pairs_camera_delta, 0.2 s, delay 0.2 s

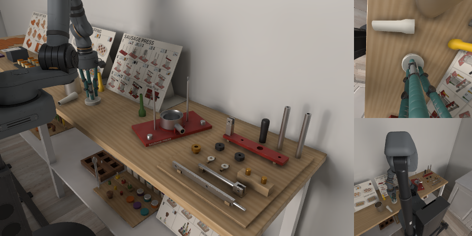R -397 -108 1278, 0 88 47, -26 -46 85, 25. Base. Camera 546, 0 -88 -47

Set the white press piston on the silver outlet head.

position x=+27 y=-36 z=-39 rotation rx=+0.1 ry=+6.0 rz=+3.2 grip=-25
